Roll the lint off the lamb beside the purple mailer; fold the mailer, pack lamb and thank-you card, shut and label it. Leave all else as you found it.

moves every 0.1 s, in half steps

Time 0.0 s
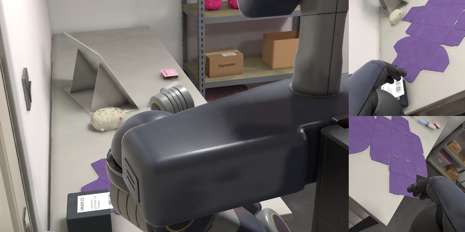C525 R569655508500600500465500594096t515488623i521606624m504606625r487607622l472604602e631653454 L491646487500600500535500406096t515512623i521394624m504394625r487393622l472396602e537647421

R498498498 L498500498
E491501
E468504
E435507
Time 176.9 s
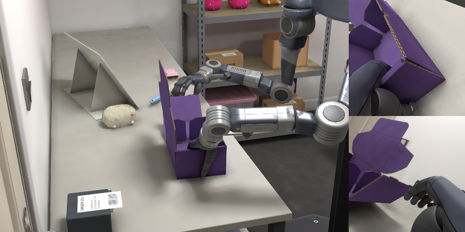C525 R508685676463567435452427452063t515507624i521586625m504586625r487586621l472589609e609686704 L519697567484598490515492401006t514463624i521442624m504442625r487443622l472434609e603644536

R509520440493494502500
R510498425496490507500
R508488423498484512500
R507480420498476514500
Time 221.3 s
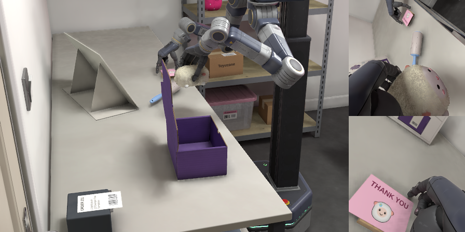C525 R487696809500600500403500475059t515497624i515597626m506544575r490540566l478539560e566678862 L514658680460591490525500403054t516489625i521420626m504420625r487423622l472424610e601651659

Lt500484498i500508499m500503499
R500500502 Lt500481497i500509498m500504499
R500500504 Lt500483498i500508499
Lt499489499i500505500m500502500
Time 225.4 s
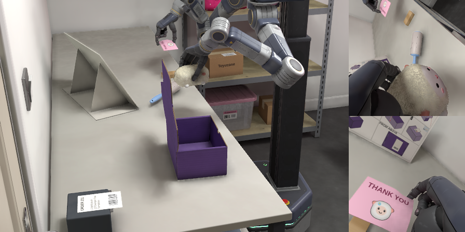C525 R487661809500600500403500475041t515509624i515586625m506544572r490541564l478539558e539660869 L514658680460591490525500403048t516484625i521421625m504421625r487423622l472425610e601651659

Rl501500501 Lt499494499m500501500
R500502502r500500501 Lt499494500i500503500
Rm500500501
Lt499493500m500501500
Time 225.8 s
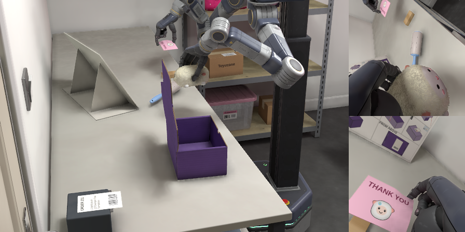C525 R487661809500600500403500475041t515509624i515586625m506544572r490541564l479539559e539660869 L514658680460591490525500403052t516488625i521421626m504421625r487423622l472425610e601651659

hold
Lt500486499i500506500m500502500
Lt500482498i500508499m500503499 B500501500
Lt500480497i500510499m500504499 B499504500
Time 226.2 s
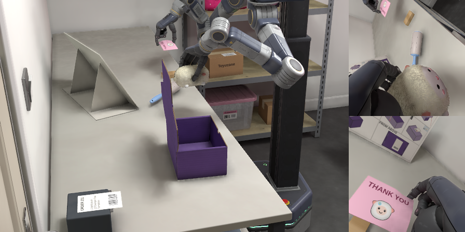C525 R487661809500600500403500475041t515509624i515586625m506544573r490541565l479539559e539660869 L514658680460591490525500403052t516488625i521421626m504420626r487423622l472425610e601651659

Lt500484498i500508499m500503499 B498509500
Lt499489499i500505500m500502500 B496516501
Lt499492499m500501500 B495523501
Lt499494499i500503499 B494529501
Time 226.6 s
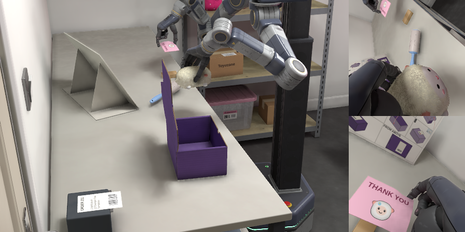C525 R488661805500600500403500475041t515509624i515586625m506544573r490541565l479539559e541660863 L516657675461591489526500403047t516484625i521422626m504421625r487423622l472425610e603651653

Lt499494499i500503499m500501500 B493534501
Lt499494500 B491539502
Lm501500500 B490544502
Lt499493500 B489549502
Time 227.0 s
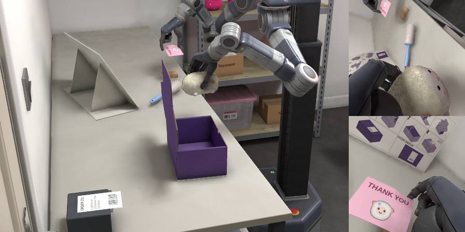C525 R494661786500600500403500474041t515509624i515586625m506544573r490541565l479539559e546660846 L522657656461591489526500403053t516488625i521420625m504420625r487423622l472425610e609651636

Lt500491499m500501500 B488554502
R502498498 Lt500486499i500506500m500503500 B487558503
Lt500481497i500509499m500504499 B486561503
Lt500480497 B486563502
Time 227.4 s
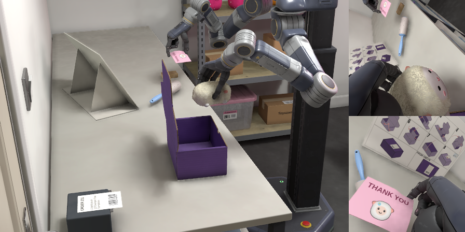C525 R502661760500600500404500474041t515509624i515586625m506544573r490541565l479539559e553660821 L531658631461591489527500404050t516486625i521421625m504421626r487423622l472425610e618651611

Lt500484498 B485565502
Lt499490499i500505500m500501500 B485567503
Lt499493499i500504500 B485569503
Lt499494499i500503500 B485569503
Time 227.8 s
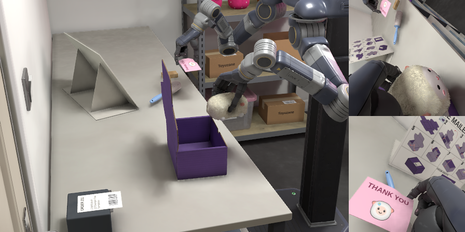C525 R511661730500600500404500473041t515509624i515586625m506544573r490541565l479539559e562660791 L541657601461591489528500404048t516484624i520421625m504421625r487423622l472425610e629651582

Lt499495500m500501500 B484569503
Li500503500 B484568503
Lt499494500 B485567503
Lm500501500 B485566503
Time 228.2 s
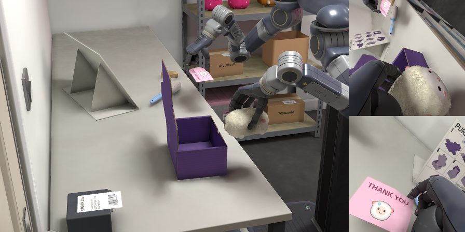C525 R521661699500600500404500472041t515509624i515586625m506544573r490541565l479539559e572660761 L553658570461591488528500404053t516488625i520420626m504421625r487423622l472425610e640651553

Lt499491500 B486564503
Lt500486498i500506499m500502499 B487560502
Lt500482498i500508499m500503499 B487557502
Lt500480497i500509499m500504499 B488553502
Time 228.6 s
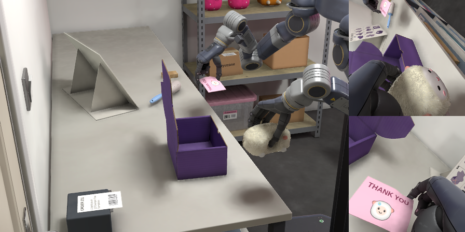C525 R530661672500600500404500471041t515509624i515586625m506544573r490541565l479539559e580660734 L562658543461591488529500404050t516486625i520421625m504421625r487423622l472425610e650651526

Lt500485498i500507499m500503499 B489549502
Lt499490499i500505500m500502500 B490544502
Lt499493499i500504500m500501500 B491539502
Lt499494499i501503500 B493533501
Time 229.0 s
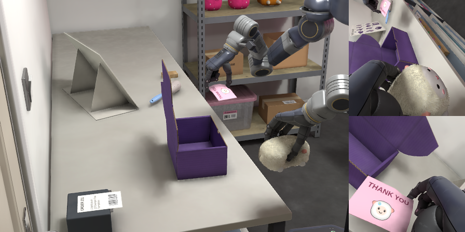C525 R537661654500600500404500471041t515509624i515586625m506544573r490541565l479539559e587660714 L569658525461591488530500405047t516484624i520422625m504421625r487423622l472425610e658651507

Lt499494500m500501500 B494528501
Lt499494500i500503500m500501500 B495522501
Lm500501500 B496515501
Lm500501500 B498509500
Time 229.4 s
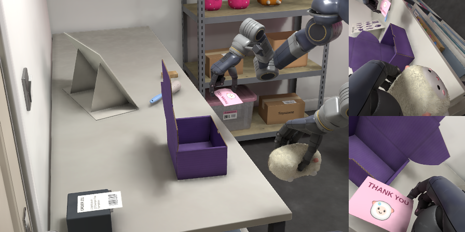C525 R541661642500600500404500471041t515509624i515586625m506544573r490541565l479539559e590660705 L574658514461591488530500405052t516488625i521421626m504421625r487423622l472425610e662651497

Lt500490499i500505499
Lt500485498i500507499m500502499
Lt500483498i500508499m500503499
hold
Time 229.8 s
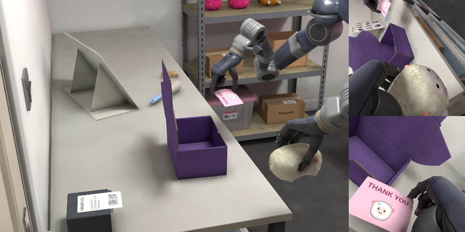C525 R541661642500600500404500471041t515509624i515586625m506544573r490541565l479539559e590660704 L574658513461591488530500405050t516486624i521421625m504421625r487423622l472425610e662651496

Lt499488499i500506500m500502500
Lt499491499i500504500m500501500
Lt499493499
Lt499494500i500503500m500501500
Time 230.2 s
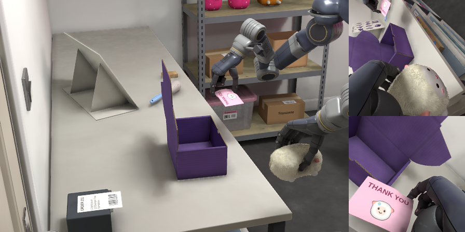C525 R541661641500600500404500471041t515509624i515586625m506544573r490541565l479539559e590660704 L574658513461591488530500405049t516485624i520421626m504421625r487423622l472425610e662651496

Lt499494500
Lm500501500
hold
R502498502 L496498512t500488499i500505499
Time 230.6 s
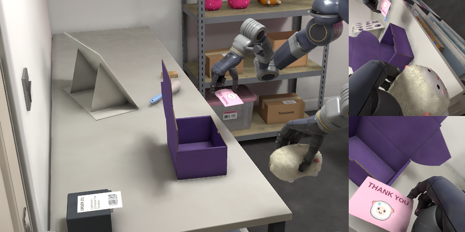C525 R541661641500600500404500471041t515509624i515586625m506544573r490541565l479539559e590660704 L574658513461591488530500405053t516489625i520420626m504420625r487423622l472425610e662651496

R497498508 L476500545500502500500t500483498i500508499m500503499
R494500511 L456502575500504500500t500481498i500509499
R492500513 L448502584500504500500t500484498i500507499e441496488
R492500513 L450500586500504500500t499489499i500505500m500502500e439488486
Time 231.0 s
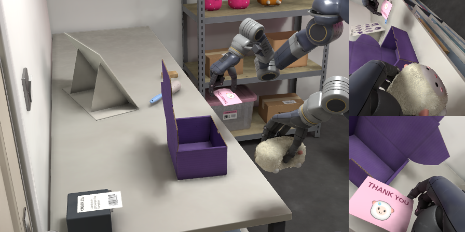C525 R540661643500600500404500471041t515509624i515586625m506544573r490541565l479539559e591660704 L567658524461591488528500404047t516484625i520422625m504421625r487423622l472425610e653651495

R494498513 L452500584500506502500t499493499i500504500m500501500e433488491
R496498514 L452500584500506502500t499494499i501503500e426490496
R496498512 L452502584500504500500t499494499m500501500e421488500
R494500511 L450502584500504500500t499494499i500503499e417486505
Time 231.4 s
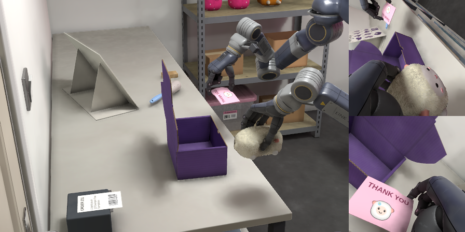C525 R538661646500600500404500470041t515509624i515586625m506544573r490541565l479539559e592660705 L554659545461591490524499403051t516487625i521421626m504421625r487423622l472425610e637648493

R492500513 L450502584500506502500e418486511
R494498513 L450500584502506502500t499493500i500503500m500501500e417484517
R494498511 L453500582502504500500t499490500i500505500
R494498511 L453502582500504500500t500485499i500507500m500502500
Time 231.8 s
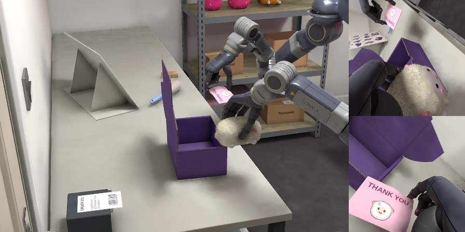C525 R536661648500600500404500470041t515509624i515586625m506544573r490541565l479539559e593660706 L543659564461592491521500402054t516489625i521420626m504420625r487423622l472425610e618644497

R494498511 L451502582500504502500t500480498i500510499m500504499
R494498511 L451500582500504502500
R494498511 L450500584500506502500t500486498i500507499m500503499e425480546
R494500511 L452502584502506502500t499491499i500504500m500501500e431478549
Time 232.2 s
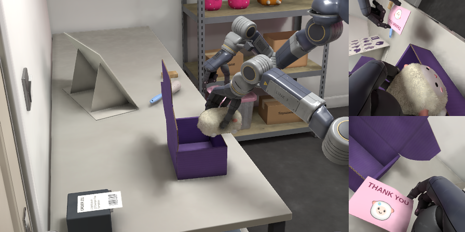C525 R535661650500600500404500471041t515509624i515586625m506544573r490541565l479539559e594660707 L533660580461592492518499402046t516483625i521422625m504422625r487423622l472425610e600640506

R494500511 L453502582502504502500t499494499i500503500
R497498510 L458500571500504500500t499494499
R499498506 L477498539t499494499i500503499m501500500
Lt499494500i500503500
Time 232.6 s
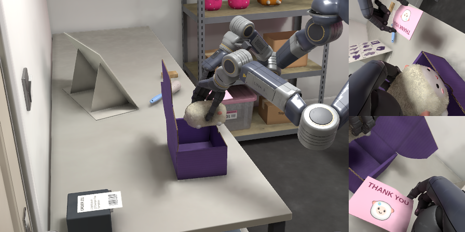C525 R533661653500600500404500471041t515509624i515586625m506544573r490541565l479539559e594660708 L523661597461592493514499401050t516486625i521421626m504421625r487423622l472425610e588636517

L504498497502500502500
Lm500501500
L502498498t500488499i500506500m500502500
Lt500483498i500508499m500503500
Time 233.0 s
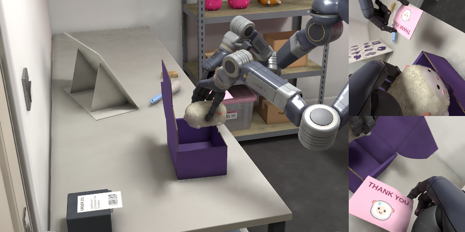C525 R533661653500600500404500471041t515509624i515586625m506544573r490541565l479539559e594660708 L523660597460591494514500401054t516489625i521420626m504420625r487423622l472425610e589637516

R500498498 Lt500479497i500510498m500504499
Lt500482498i500509499
Lt500488499i500506500m500502500
Lt499492499i500503500m500501500
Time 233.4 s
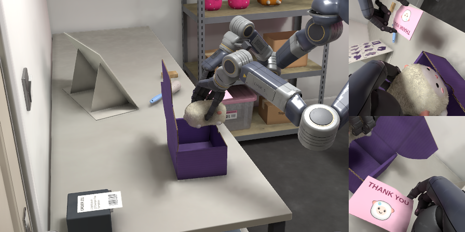C525 R533661653500600500404500470041t515509624i515586625m506544573r490541565l479539559e594660708 L522660597460591494514500401046t516483624i521423625m504421625r487423622l472425610e589637516

Lt499494499
L502500498t499495500i500503500m500501500
L483518494t499495500
L459542490i500503500
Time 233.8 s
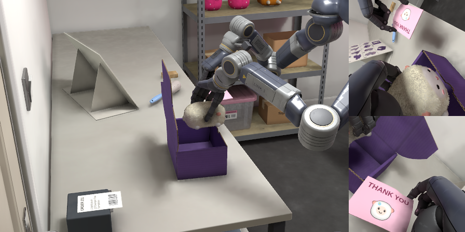C525 R533661653500600500404500471041t515509624i515586625m506544573r490541565l479539559e594660708 L521662596460591494514500401052t516488625i521420626m504420625r487423622l472425610e589638517

L457560490
L473566492t499491499e505526511
L488564496t500486498i500507499m500502499e509526507
L498558498t500482498i500509499m500503499e511528506
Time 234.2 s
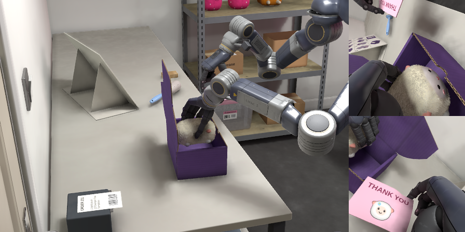C525 R533661653500600500404500471041t515509624i515586625m506544573r490541565l479539559e594660708 L514676595460592494514500401052t516488625i520420626m504420625r487423622l472425610e590643520

L502554498t500483498i500508499e511526506
L502550498t499488499i500506500m500502500
L502550500t499492499i500504499m500501500
L502550500t499493499
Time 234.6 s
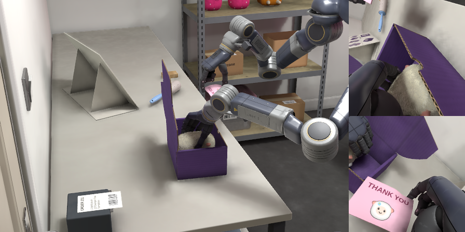C525 R533661653500600500404500471041t515509624i515586625m506544573r490541565l479539559e594660708 L513687595460591494514500401048t516484625i520422626m504421625r487423622l472425610e592649521

L504534501t499494500i500503500m500501500
Lt499494500
L502500498
Lm500501500
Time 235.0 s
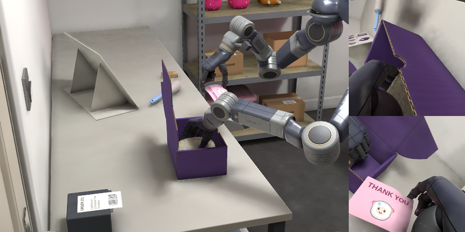C525 R533661653500600500404500471041t515509624i515586625m506544573r490541565l479539559e594660708 L514693595460591494514500401053t516488625i520420626m504420625r487423622l472425610e593651522

Lt500488499i501506500m500502500
Lt500483498i500508499m500503499
Lt500481497i500510498m500504499
L500500498t500484498i500508499m500503499
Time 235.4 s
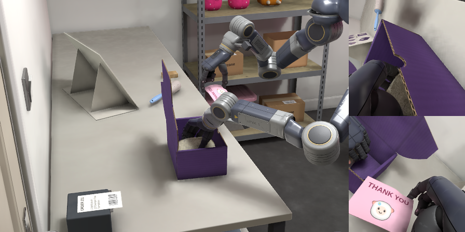C525 R533661653500600500404500471041t515509624i515586625m506544573r490541565l479539559e594660708 L514693595460591494514500401048t516485625i521422625m504421625r487423622l472425610e593651522

Lt499489499i500505500m500502500
Lt499493499i500503500m500501500
Lt499494499
Lt499494500i500503500m500501500
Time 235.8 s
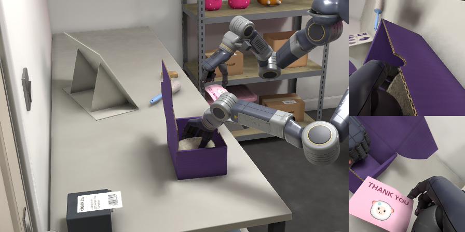C525 R533661653500600500404500471041t515509624i515586625m506544573r490541565l479539559e594660708 L513693595460591494514500401050t516486624i520421626m504421625r487423622l472425610e593651522

Lt499493500m501500500
Lt499496500i501500500m500498500r500501500l500498500
Lt499507501i501490501m500488501r500489501l500488499
Lt499519500i500479500m500478501r500477500l500477496
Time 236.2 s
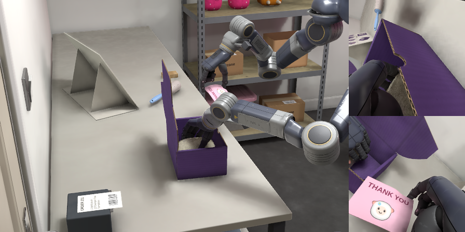C525 R533661653500600500404500471041t515509624i515586625m506544573r490541565l479539559e594660708 L513693595460591494514500401059t515491625i521416626m504417626r487419623l472422610e593651522

Lt500521498i500478498m500477500r500475499l500476494
Lt500517496i500483496m500483498r500479497l500483494
Lt501511496i500490496m500493498r500490498l500492496
Lt500505498m500498499r500497499
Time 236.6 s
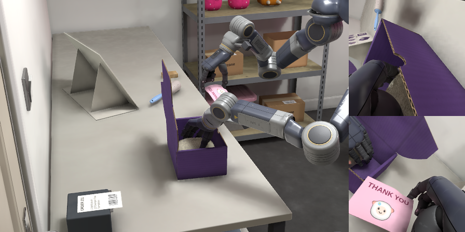C525 R533661653500600500404500471041t515509624i515586625m506544573r490541565l479539559e594660708 L513693595460591494514500401096t515512623i521396625m504394625r487393621l472398604e593651522

Lt500500501i500493497
Li500497499
Lt500497501i500499500
Li500501501
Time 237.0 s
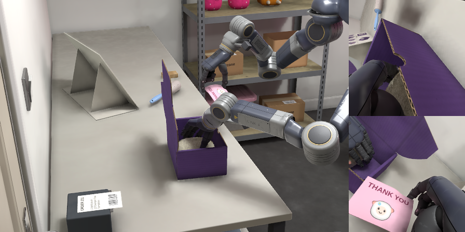C525 R533661653500600500404500471041t515509624i515586625m506544573r490541565l479539559e594660708 L513693595460591494514500401096t515513623i521392624m504393625r487392621l472396602e593651522

hold
hold
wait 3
Li501498499
hold
